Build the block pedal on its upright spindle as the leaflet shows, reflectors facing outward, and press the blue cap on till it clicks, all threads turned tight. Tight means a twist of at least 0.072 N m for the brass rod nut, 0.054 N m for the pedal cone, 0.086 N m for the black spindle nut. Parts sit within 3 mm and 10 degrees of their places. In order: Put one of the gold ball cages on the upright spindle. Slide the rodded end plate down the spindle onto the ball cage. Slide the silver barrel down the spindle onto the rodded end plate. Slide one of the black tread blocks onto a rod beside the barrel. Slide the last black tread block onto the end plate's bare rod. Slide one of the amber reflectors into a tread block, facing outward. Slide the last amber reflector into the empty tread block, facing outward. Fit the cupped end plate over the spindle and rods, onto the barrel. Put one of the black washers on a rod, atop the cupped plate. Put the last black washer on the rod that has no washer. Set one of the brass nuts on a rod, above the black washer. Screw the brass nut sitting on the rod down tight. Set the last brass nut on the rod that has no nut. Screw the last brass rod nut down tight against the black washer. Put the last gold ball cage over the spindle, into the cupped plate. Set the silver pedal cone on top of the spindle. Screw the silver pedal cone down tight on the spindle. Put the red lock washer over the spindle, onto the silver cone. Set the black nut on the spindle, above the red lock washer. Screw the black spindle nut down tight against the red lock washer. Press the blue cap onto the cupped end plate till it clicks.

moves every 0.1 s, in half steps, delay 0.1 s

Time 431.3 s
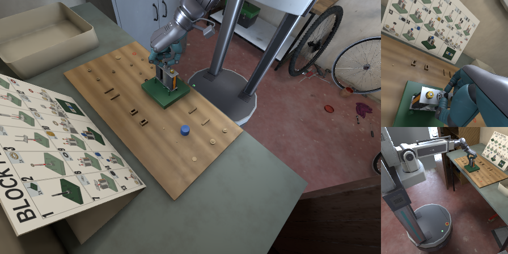C559 R487600364501600500401501484000t517535604i518562604m506534581r492530574l483531565e526546390

R500498498502590502500t500499500i500501500l499500502
R500500498502550500500i500502500l499500502
R498500500502518500500t500499500l500500501
Rt500498501i500502500
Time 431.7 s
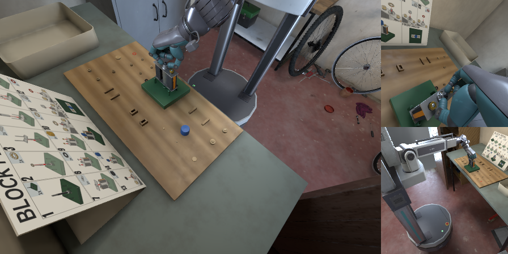C559 R487600363500600500406500535000t517534604i518563605m506535583r492530575l482531566e526547379

R498500500
R498502500500486500500t500500499i499500500
R498502500500450498500i500499500m500500501r500501501l500501501
R496500500500420498500t500500499m500500502l500501502
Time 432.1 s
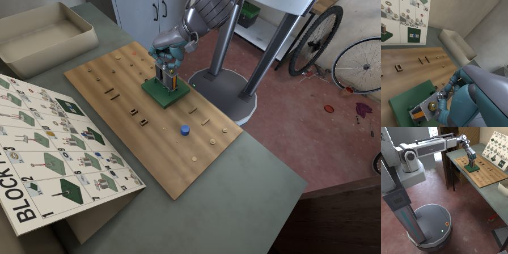C559 R487600363500600500404500527002t517532604i518564605m506535583r492530576l482531567e526547383

R496498500500408500500
R496498502498404502500m500501502r500500501l500501502
R496500500498404500500m500501502
R494500500498406500500l500500502
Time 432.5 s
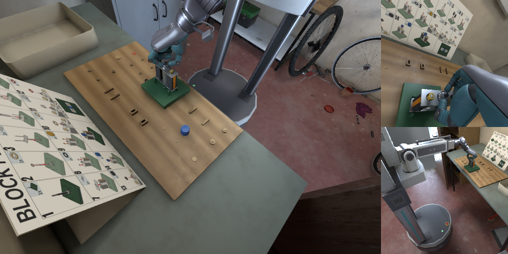C559 R486600364501600501408501462002t517532604i518564605m507535585r492531577l482532569e523546399

R494500498498406500500
R494498498496420500500
R496496498496454500500
hold
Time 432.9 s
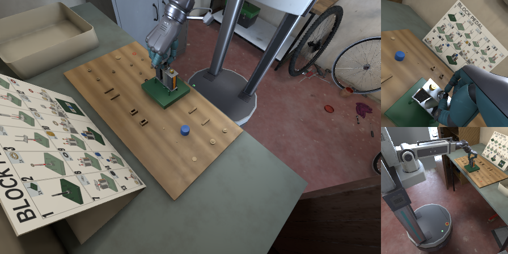C559 R486600363500600501446501416002t517532604i518564605m507536586r492531578l482532570e514546406

R498500500
hold
Rt500503500i500498500
R498502500t500505500i500496499
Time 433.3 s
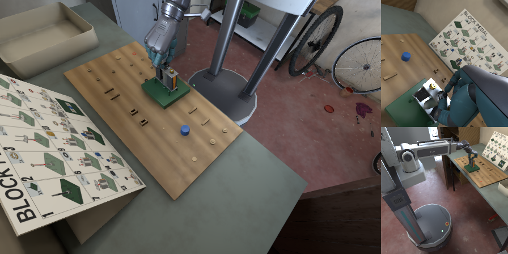C559 R486600363500600500448500415002t517532604i518564605m507536586r492531578l482532570e513546407

Ri500495499
Rt500499500
R498502500t500500499i500498499
Rt501504497i501495497m500499497r500499497l501500497
